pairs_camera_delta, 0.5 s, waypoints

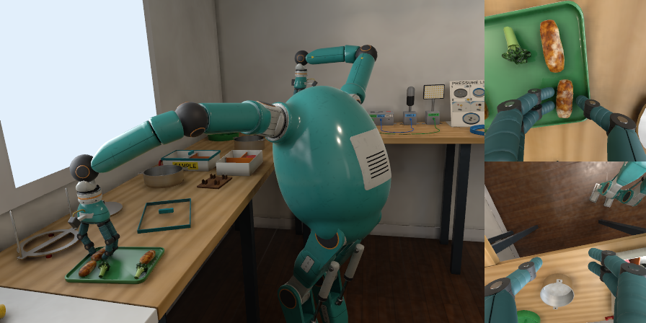R 286 -273 1973, -1 96 30, -44 26 -86, 70, tips 0 -44 146, 12 43 147, -12 43 147. L -386 244 1075, 7 96 25, -93 -2 36, 32, tips 0 25 145, 12 -24 147, -12 -24 146. Base. Camera 507, -7 -96 -26

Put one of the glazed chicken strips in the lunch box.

R: position x=+0 y=+1 z=+0 rotation rx=+0.1 ry=+0.2 rz=+0.0 grip=+1 thumb thumb_x=+0 thumb_y=+0 thumb_z=+0 index index_x=+0 index_y=+0 index_z=+0 middle middle_x=+0 middle_y=+0 middle_z=+0 | L: position x=+0 y=+1 z=+1 rotation rx=+0.0 ry=+0.1 rz=+0.1 grip=-8 thumb thumb_x=+0 thumb_y=-4 thumb_z=+0 index index_x=+0 index_y=+5 index_z=+0 middle middle_x=+0 middle_y=+4 middle_z=+0 | base forward=+0 left=+0 turn_left=+0.0
